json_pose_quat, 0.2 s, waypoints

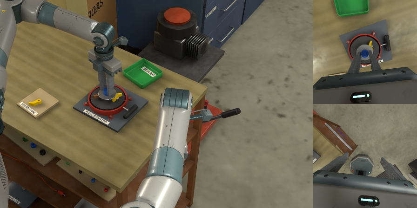R 602 12 262, 0 0 -100, 0 -100 0, 128. L 438 543 80, 0 0 -100, 63 -78 -1, 30. Base. Camera 436 -828 1382, 10 70 -71, 99 -13 1
{"right": {"position": [0.602, 0.012, 0.262], "rotation": [0.001, 1.000, 0.000, -0.001], "gripper": 0.128}, "left": {"position": [0.438, 0.543, 0.080], "rotation": [0.002, -0.943, -0.333, 0.002], "gripper": 0.030}, "base": [0.000, 0.000, 0.000]}

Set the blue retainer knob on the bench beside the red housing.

{"left": {"position": [0.439, 0.543, 0.082], "rotation": [0.001, -0.797, -0.604, 0.001], "gripper": 0.000}}
